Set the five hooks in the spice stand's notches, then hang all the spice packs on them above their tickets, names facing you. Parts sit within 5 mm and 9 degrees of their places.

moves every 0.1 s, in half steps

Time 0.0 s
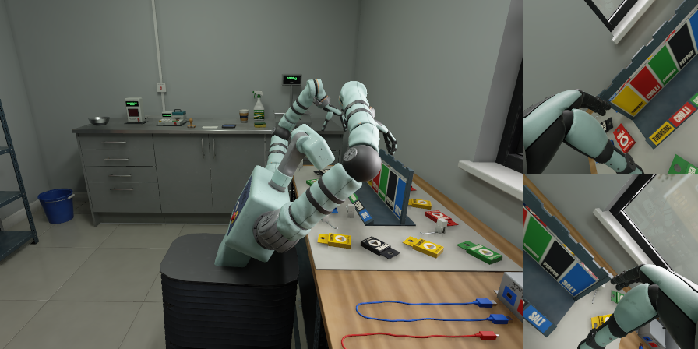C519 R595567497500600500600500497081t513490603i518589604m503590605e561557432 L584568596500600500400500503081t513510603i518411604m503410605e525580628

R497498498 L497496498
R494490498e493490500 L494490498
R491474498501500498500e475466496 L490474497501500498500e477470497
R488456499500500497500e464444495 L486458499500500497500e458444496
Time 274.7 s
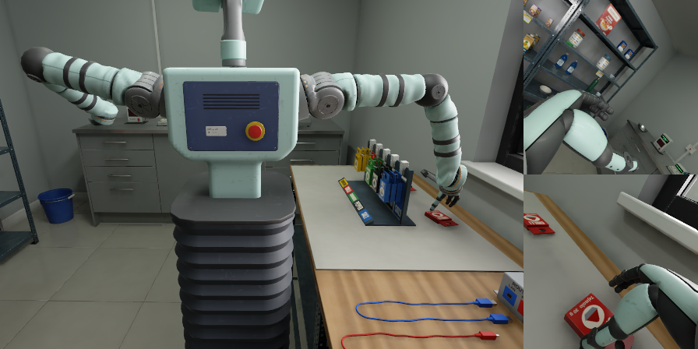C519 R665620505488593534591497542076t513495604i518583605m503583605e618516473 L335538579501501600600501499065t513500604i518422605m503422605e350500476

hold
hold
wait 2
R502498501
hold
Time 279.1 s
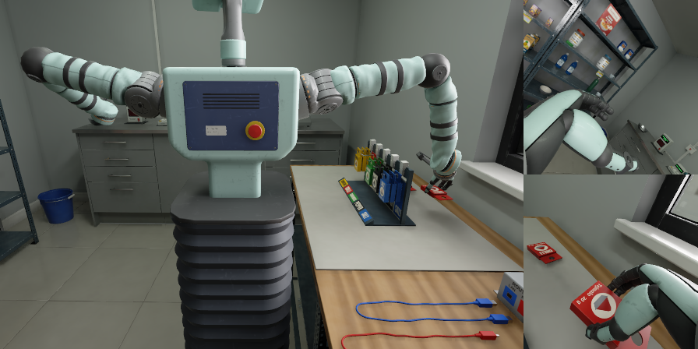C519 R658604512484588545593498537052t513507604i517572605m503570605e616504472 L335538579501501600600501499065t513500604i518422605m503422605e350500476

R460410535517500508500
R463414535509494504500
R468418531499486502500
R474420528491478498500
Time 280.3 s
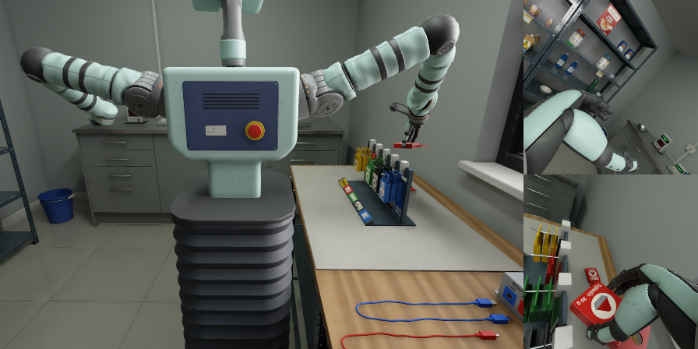C519 R636569534482598509565505576052t512506604i518571605m503569605e608483455 L335538579501501600600501499065t513500604i518422605m503422605e350500476

R457488543483474487500
R458490541482472484500
R457492540483472482500
R457496540485474481500
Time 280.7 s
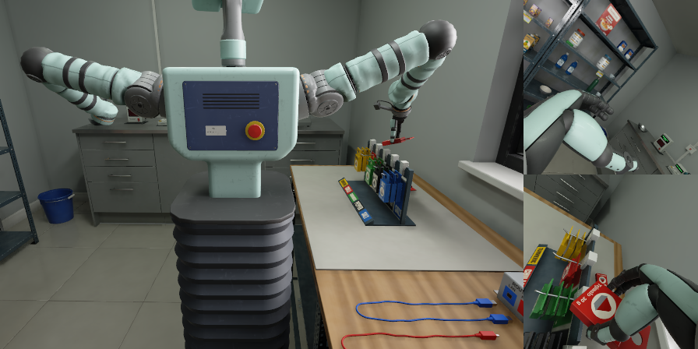C519 R627567542495600493549508587052t512506604i518571605m503569605e610485460 L335538579501501600600501499065t513500604i518422605m503422605e350500476

R458498538486474479500
R458496538486474479500
R458494538487476477500
R459496537488476476500
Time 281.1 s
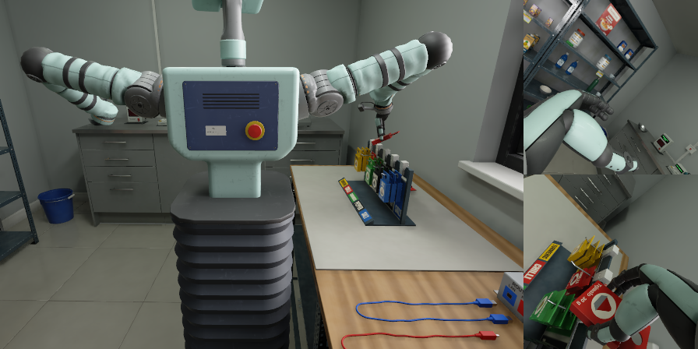C519 R619567551515598483533511594052t512506604i518571605m503569605e613491467 L335538579501501600600501499065t513500604i518422605m503422605e350500476

R459498534487476475500t502513499i499492500
R459498534489476474500
R460502532491476473500
R461506531491478473500
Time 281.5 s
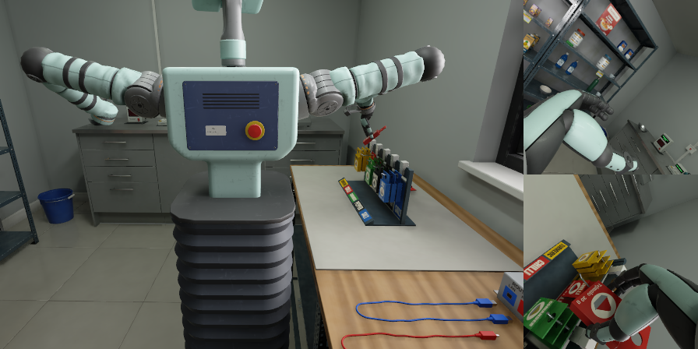C519 R610568558537591480518514597052t513506604i518572605m503569605e615499477 L335538579501501600600501499065t513500604i518422605m503422605e350500476

R465510529491478473500
R468516526492480471500
R470524523492480471500
R473532519493480470500
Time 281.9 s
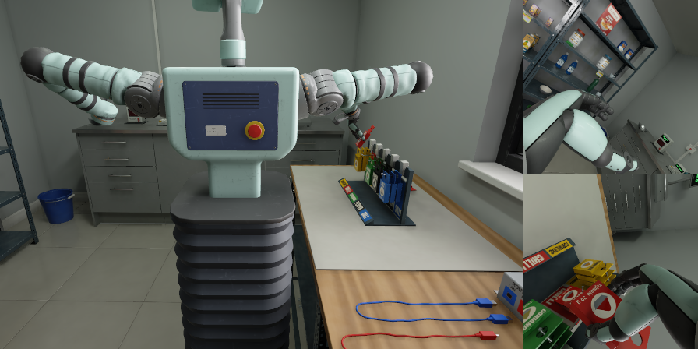C519 R605571564556580481508517598052t513506604i518572605m503569605e615509488 L335538579501502600600501499065t513500604i518422605m503422605e350500476

R475542516494482468500
R477552513494484468500
R481562511496486466500
R483572509498488466500
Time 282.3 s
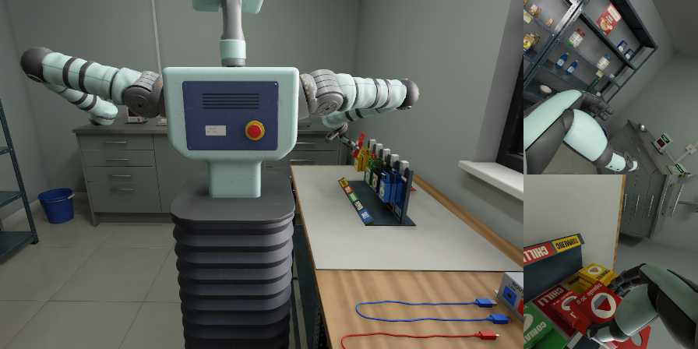C519 R600584568579560487500521598052t513507604i518572605m503569605e612522498 L335538579501502600600501499065t513500604i518422605m503422605e350500476

R486580509501488466500
R490580507503490467500
R498570506502492471500
R506556502503494477500
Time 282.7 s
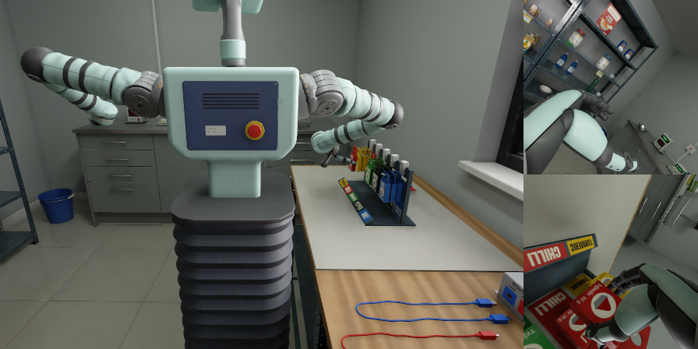C519 R599600571591540493499520598052t513507604i518572605m503569605e606538505 L335538579501502600600501499065t513500604i518422605m503422605e350500476

R513534500503496487500
R514516498502498494500
hold
hold
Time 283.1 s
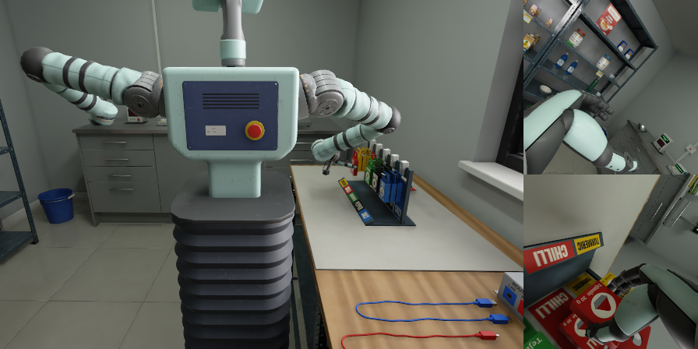C519 R601604571593536495498519598052t513507604i518572605m503569605e604542506 L335538579501501600600501499065t513500604i518422605m503422605e350500476

Rt499513500
hold
hold
hold
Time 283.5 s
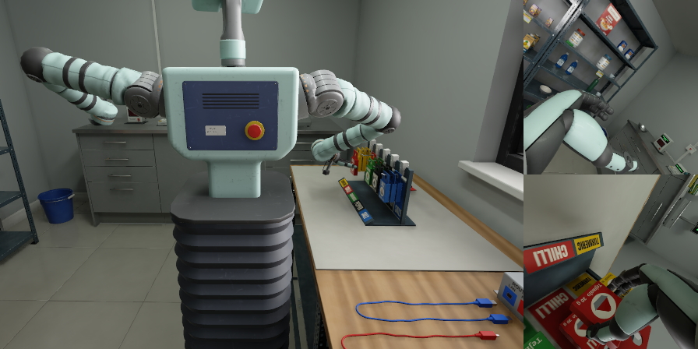C519 R601604571593536495498519598052t512506605i518572605m503569605e604542506 L335538579501501600600501499065t513500604i518422605m503422605e350500476

R502498497
hold
R502498497
Re499494504
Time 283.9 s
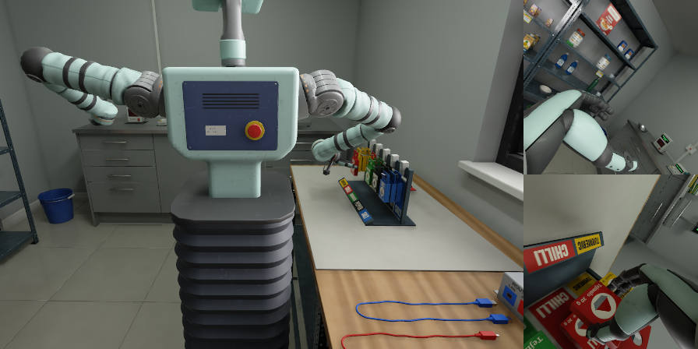C519 R601604570593536495498519598052t512506605i518572605m503569605e604542505 L335538579501501600600501499065t513500604i518422605m503422605e350500476

Rt501513499
hold
R503498500
R507498498
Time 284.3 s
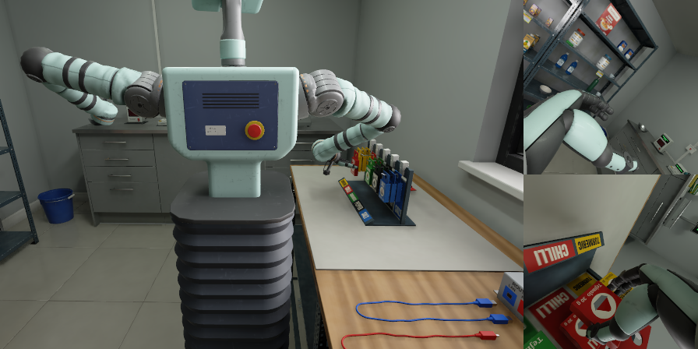C519 R602604571593536495498519598052t512506605i518572605m503569605e604541506 L335538579501501600600501499065t513500604i518422605m503422605e350500476

R512496497502502501500
R518496499
R524498498
R530500497
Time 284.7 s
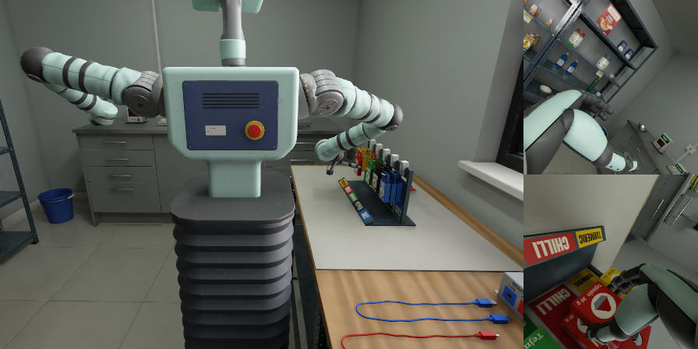C519 R606604570593537494499518598052t512506605i518572605m503569605e605540505 L335538579501501600600501499065t513500604i518422605m503422605e350500476

R532502497
R532502497
R532502497
R530500497
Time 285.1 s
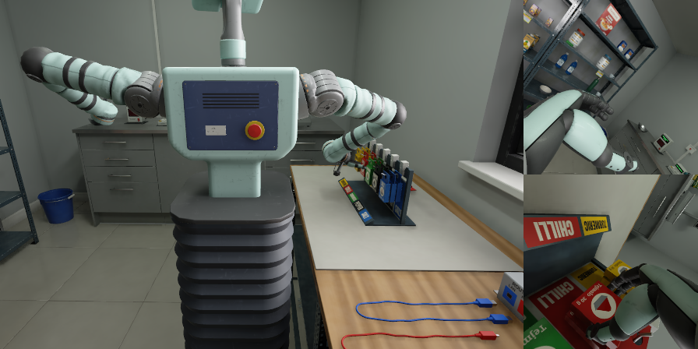C519 R613605570593537494499518598052t512506605i518572605m503569605e607538503 L335538579501501600600501499065t513500604i518422605m503422605e350500476

R522498497
R515498497t502512500i500493500m500496500
R510500497t501505500i500497500m500498500
R504504498t499500500i500501500m500501500
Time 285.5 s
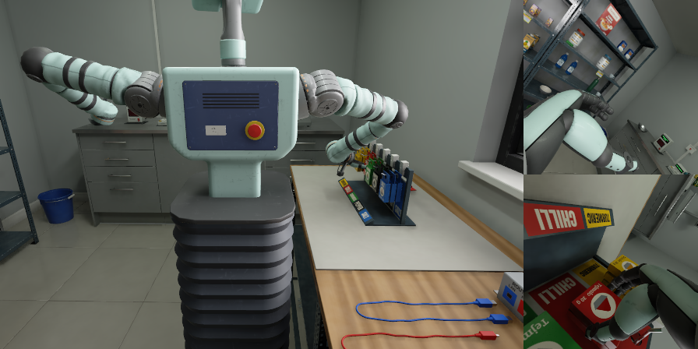C519 R616605570593537494499518598053t513506605i518572605m503570605e608537502 L335538579501501600600501499065t513500604i518422605m503422605e350500476

Rt499499500
Rt499498500i500502500m500502500
Rt500498500i500502500m500502500
Rt500496500i500504500m500504500
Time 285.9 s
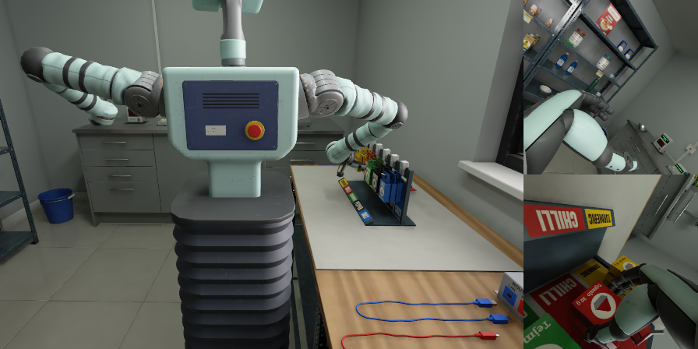C519 R616606570593537494499518598057t512504605i518574605m503572605e608537502 L335538579501501600600501499065t513500604i518422605m503422605e350500476

Rt500495500i500505500m500508500
hold
hold
Rt501500500
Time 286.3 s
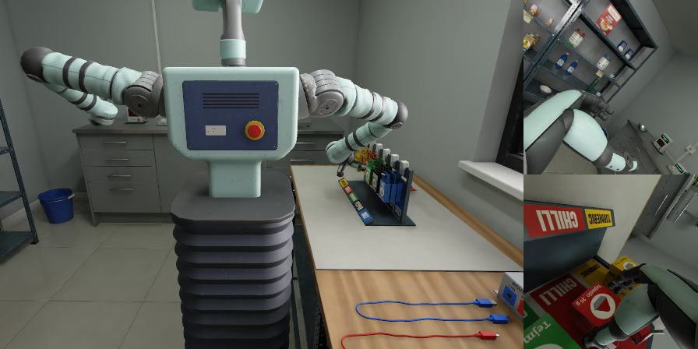C519 R616606570593537494499518598068t512499605i518579605m503579605e608537502 L335538579501501600600501499065t513500604i518422605m503422605e350500476

hold
hold
R494498498
R484498498
R468498498
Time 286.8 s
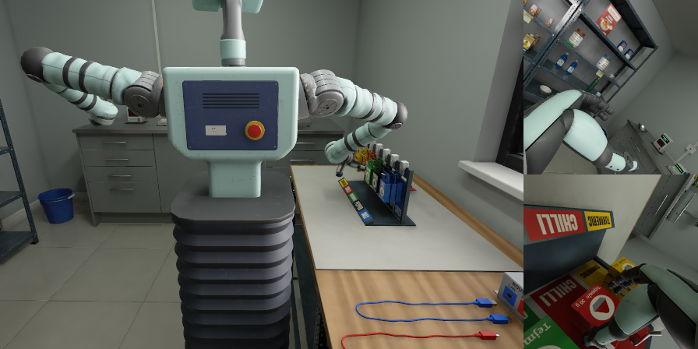C519 R614606570593537494499518598067t513499605i518579605m503580605e607538502 L335538579501501600600501499065t513500604i518422605m503422605e350500476

R452498501e487514517
R442490501e484514521
R437480500e484516518
R450476499e487512513
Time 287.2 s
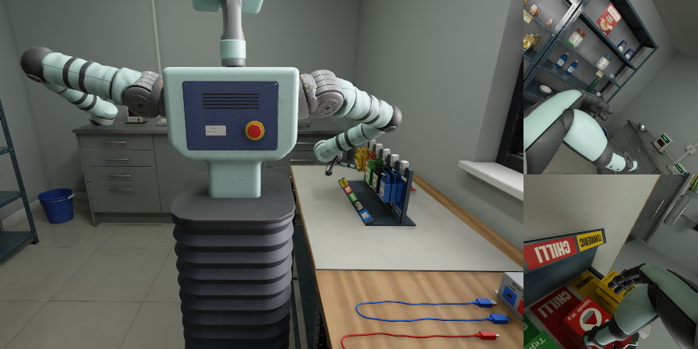C519 R602604571593537494499518598067t513499605i518579605m503580605e604541506 L335538579501501600600501499065t513500604i518422605m503422605e350500476

R466476499e491506511
R481482498
R494492498
hold
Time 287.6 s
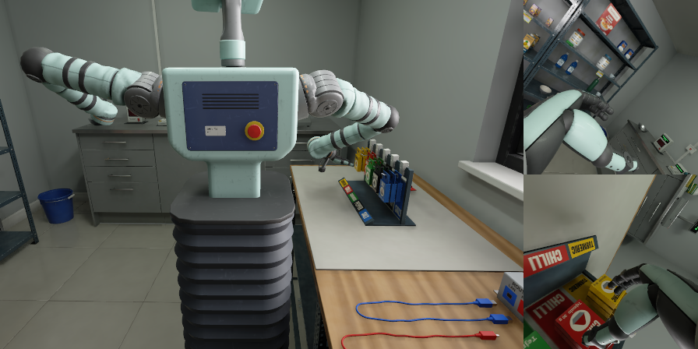C519 R597601571593537494499518598067t513499605i518579605m503580605e604542507 L335538579501501600600501499065t513500604i518422605m503422605e350500476

hold
hold
B504500500
B512500500
B523500499
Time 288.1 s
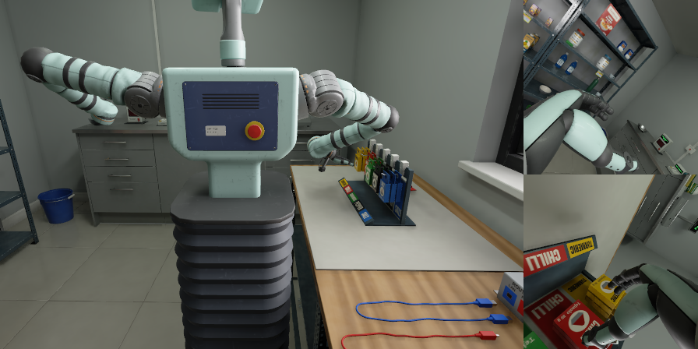C519 R597600572593537494499518598067t513499605i518579605m503580605e603542509 L335538580501501600600501499065t513500604i518422605m503422605e350500478

B535500499
B544500499
B552500499
B558500499
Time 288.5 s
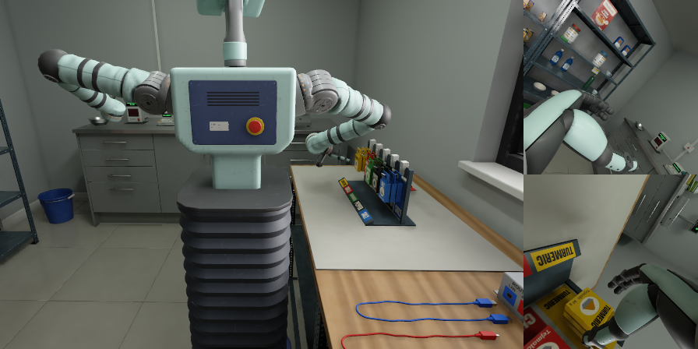C519 R597601591593537494499518598067t513499605i518579605m503580605e604542528 L335538600501501600600501499065t513500604i518422605m503422605e350500497

B561499499
B562499499
B562500499
B560500499
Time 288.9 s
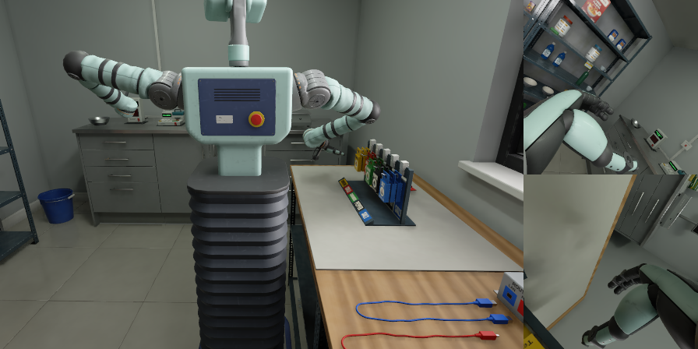C519 R598601618593537494500518598067t513499605i518579605m503580605e605542554 L336538628501502600600501499065t513500604i518422605m503422605e351500524

B555500498
B548500499
B540500499
B531500499
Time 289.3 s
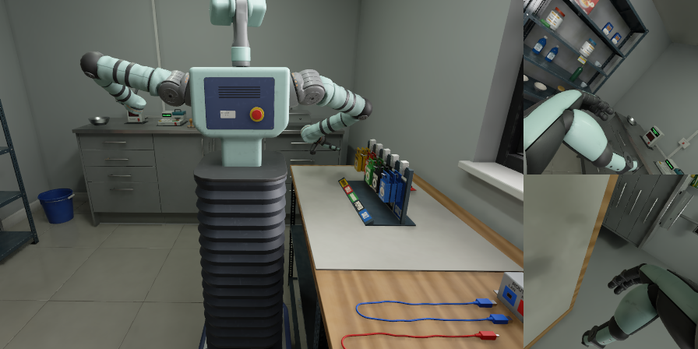C519 R599601640593537493500519598067t513499605i518579605m503580605e605542575 L337539651502502600600501498065t513500604i518422605m503422605e352499546

B519500500
B508500500
hold
hold
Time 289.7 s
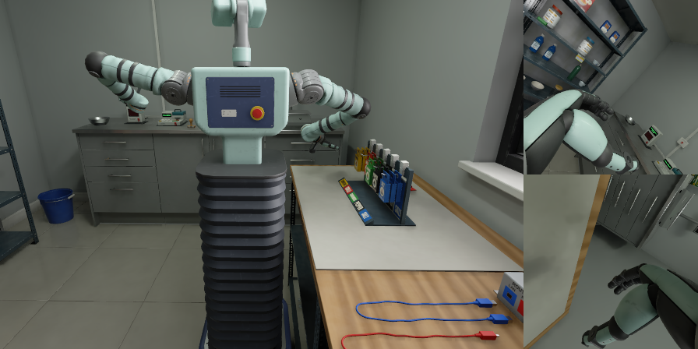C519 R599601644593537493500518598067t513499605i518579605m503580605e606542580 L337538655502501600600501498065t513500604i518422605m503422605e352499551

hold
hold
hold
hold
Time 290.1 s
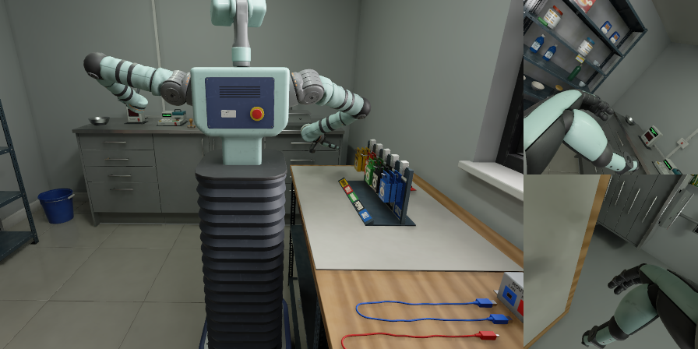C519 R599601644593537493500518598067t513499605i518579605m503580605e605542580 L337538655502501600600501498065t513500604i518422605m503422605e352500552

hold
hold
hold
R510496490501502506500t500497500i500503500m500503500
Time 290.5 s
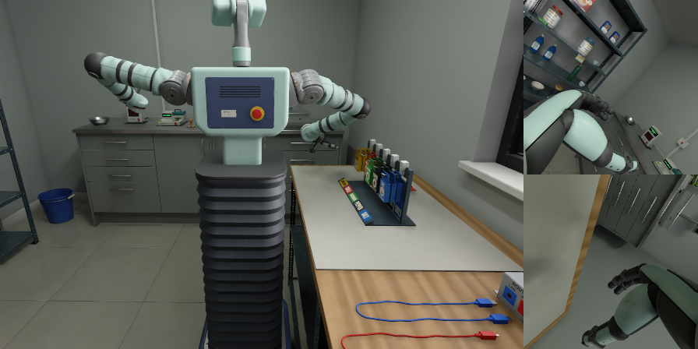C519 R599601644593537493500518598067t513499605i518579605m503580605e605542580 L337538655502501600600501498065t513500604i518422605m503422605e352500552

R523496483497504513500t500492499i500507500m500507500
R537492471497506520500
R548490461498508529500i500504500
R558488454497512533500
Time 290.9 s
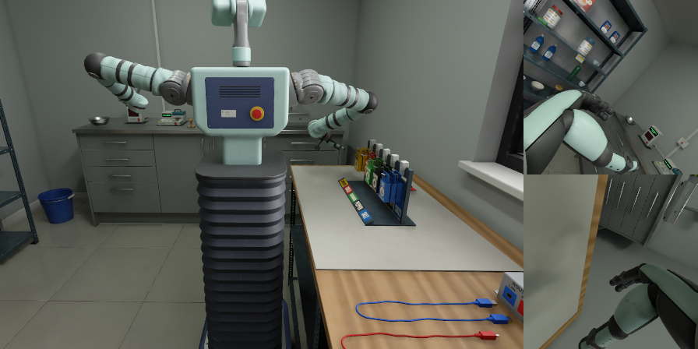C519 R605600639587547489501520598081t513492604i518586605m503586605e611534573 L337538655502502600600501498065t513500604i518422605m503422605e352500552

R560484451497516533500
R558472454500518533500
R552462459502520534500
R547450465503520532500
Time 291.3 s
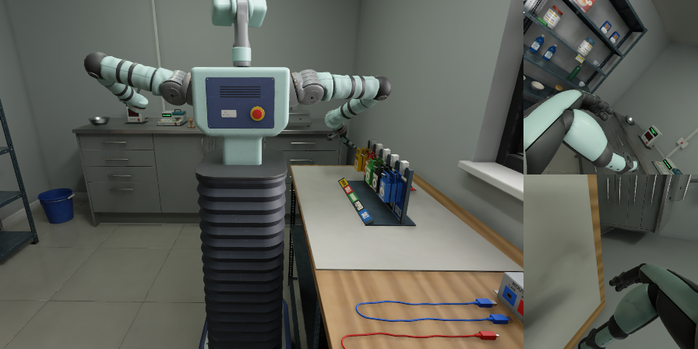C519 R618596628568570478509522597081t513491604i518585606m503586605e617519561 L337538655502501600600501498065t513500604i518422605m503422605e352500552

R542440469504522531500
R539436469505524529500
R537434471508524529500
R539438469509524527500
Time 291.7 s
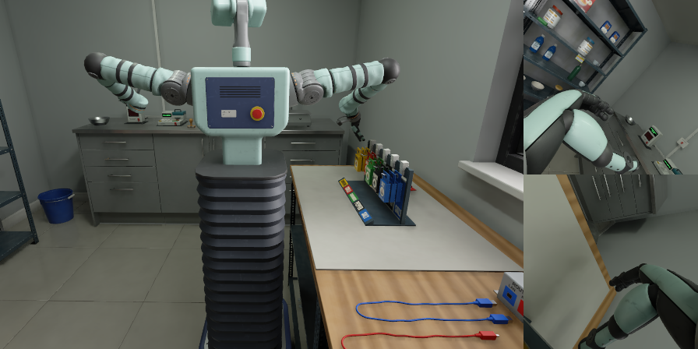C519 R626583621546584472520521596081t513491604i518585606m503586605e617503550 L337538655502501600600501498065t513500604i518422605m503422605e352500552

R541446466511526526500
R546460462512526524500
R552478459513526523500
R553500457513526523500
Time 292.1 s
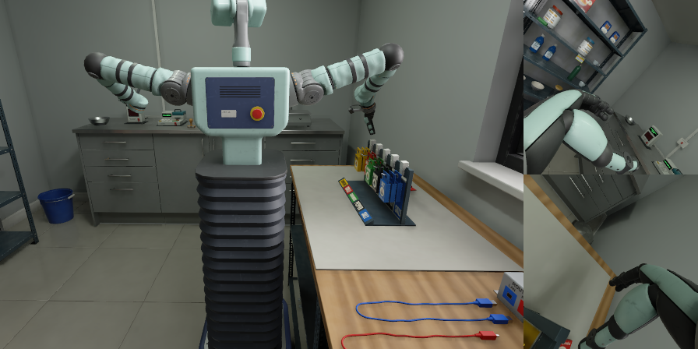C519 R635575614524593473535517592081t513491604i518585606m503586605e615492541 L337538655502501600600501498065t513500604i518422605m503422605e352500552

R550520458516528522500
R548536461517528521500
R542548464518526519500
R538558466519526517500
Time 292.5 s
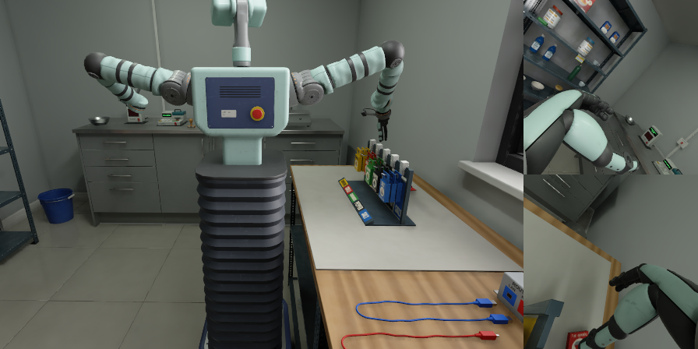C519 R645583606504598483551513585081t513491604i518585606m503586605e614491539 L337538655502501600600501498065t513500604i518422605m503422605e352500552

R534562468519528517500
R536560467519528517500
R536556467521526516500
R529542472517518511500
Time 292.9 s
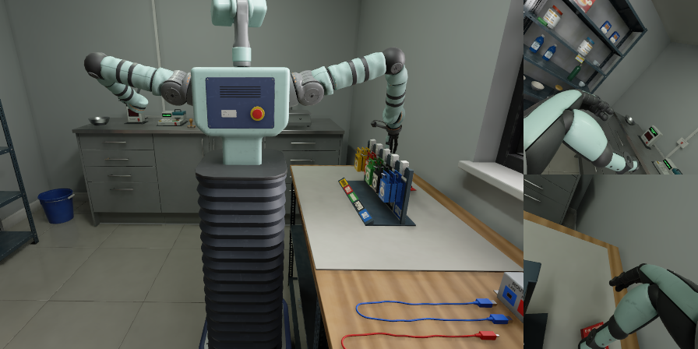C519 R652597599489599499566509574081t513491604i518585606m503586605e616497541 L337538655502501600600501498065t513500604i518422605m503422605e352500552

R526526479512514504500
R523518483510512503500
R519518482509510504500
R519522479510510507500
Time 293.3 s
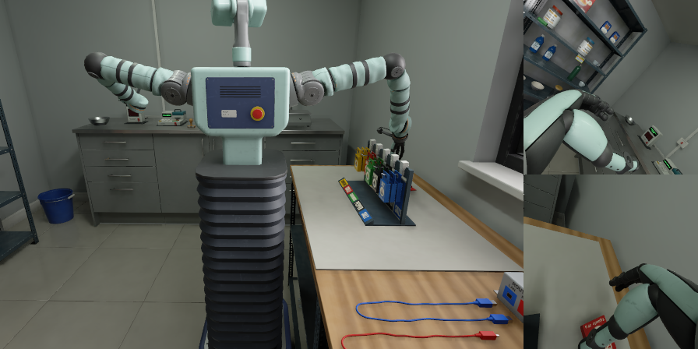C519 R656602596486599507572505569081t513491604i518585606m503586605e617501542 L338538655502501600600501498065t513500604i518422605m503422605e352500552

R532538469517516508500
R544550463524522508500
R541556463524522505500
R533556470519518502500
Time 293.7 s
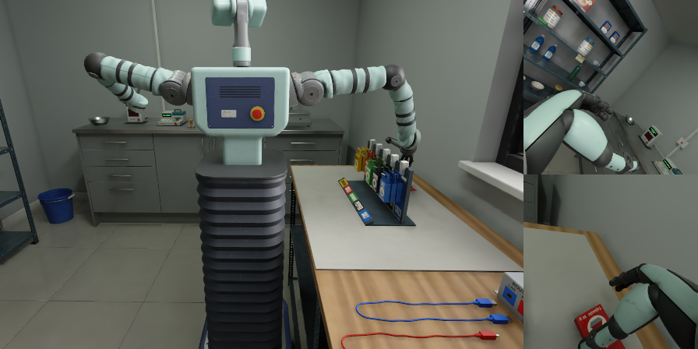C519 R664613589482595525581500558081t513491604i518585606m503586605e619512543 L337538655502501600600501498065t513500604i518422605m503422605e352500552

R520544480513512500500
R510528490507506498500
R502512497
hold
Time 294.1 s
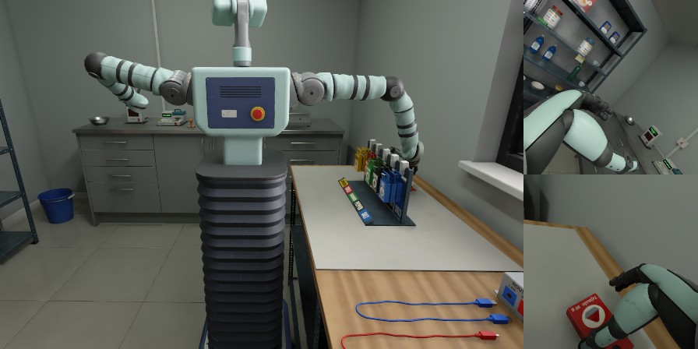C519 R667621586483593532584497553081t513491604i518585606m503586605e620520544 L338538655502501600600501498065t513500604i518422605m503422605e352500552

hold
R500496500
R500498500
R500504500
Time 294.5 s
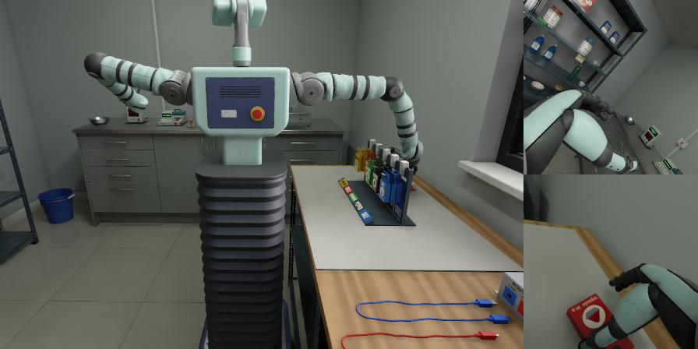C519 R667621587484593532585497553081t513491604i518585606m503586605e620520544 L337538655502501600600501498065t513500604i518422605m503422605e352500552

R500514500
R500524500
R499530502502502501500t500506501i500499500m500497500
R499528502t500508501i500497500m500495500
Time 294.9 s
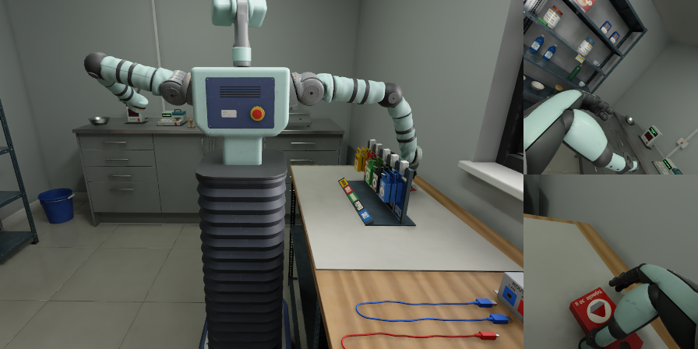C519 R667627587483593533585497553077t513494604i518583606m503585605e619526545 L338538655502501600600501498065t513500604i518422605m503422605e352500552

R500524500500500500500i500498500
R500516500t500505500i500501499m500495500
R500508500t500503500m500495500
Rt500504500i500503498m500495500
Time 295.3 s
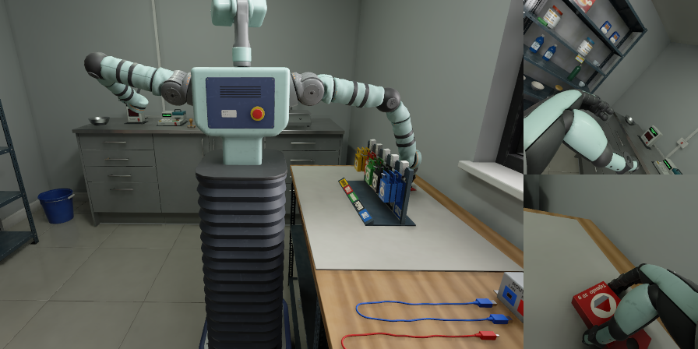C519 R667630587483593532585497553066t513501605i518579607m503579605e619530545 L338538655502501600600501498065t513500604i518422605m503422605e352500552

Rt500504500i500508498m500495500
Rt500504500m500495500
Rt500504500m500495500
Rt500504500m500495500
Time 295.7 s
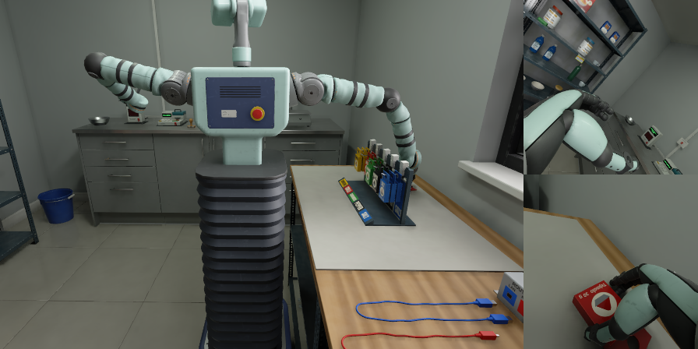C519 R667630587483593532585497553062t513505605i518587605m503573605e619530545 L338538655502501600600501498065t513500604i518422605m503422605e352500552

Rt500504500m500495500
Rt500502500i500498501m500499500
Rt500507500i500495502m500498500
R498498499t500512499i500492502m500497499
Rm500496499
Rt500511499i500496501m500493499
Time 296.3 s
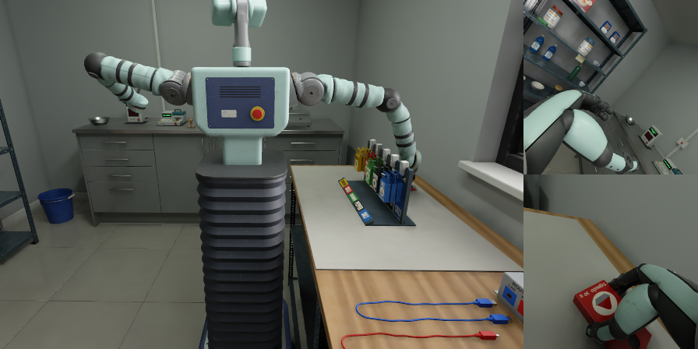C519 R667630587483593532585497553056t513508605i518580607m503574605e619530545 L337538655502501600600501498065t513500604i518422605m503422605e352500552

Ri500497500m501492499
hold
Ri500496500
Rt500511499m500491499
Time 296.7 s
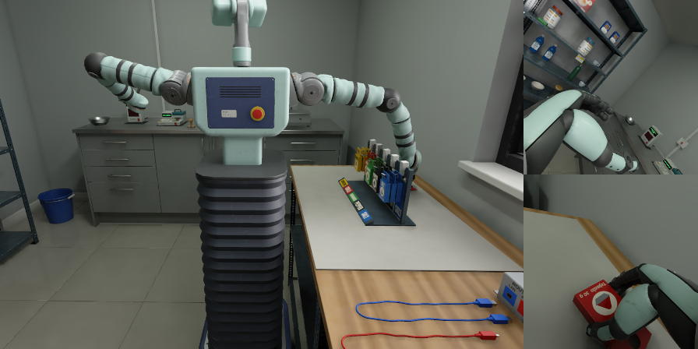C519 R667630587483593532585497553055t513508604i518579607m504573605e619530545 L338538655502501600600501498065t513500604i518422605m503422605e352500552

R499496502
hold
hold
R498496499
R498488499
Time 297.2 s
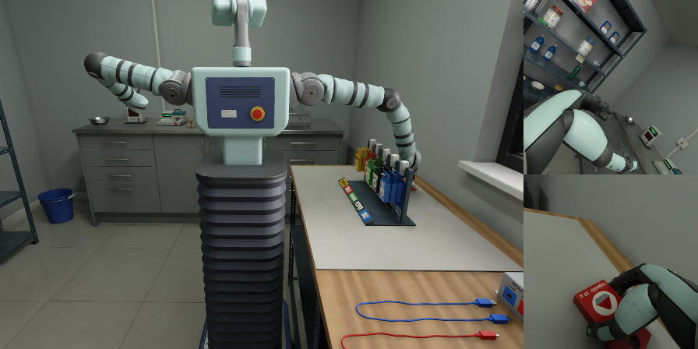C519 R667630587483593532585497553055t513508604i518579607m503573605e619530545 L338538655502501600600501498065t513500604i518422605m503422605e352500552

R498476499
R498460499
R497444498
R492428497
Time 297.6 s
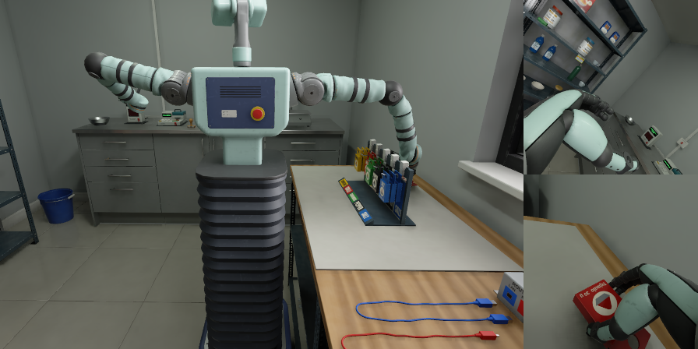C519 R667623587483593532585497553055t513508604i518579607m503573605e620522544 L338538655502501600600501498065t513500604i518422605m503422605e352500552

R491414496
R488406496
R486404495
R486402495
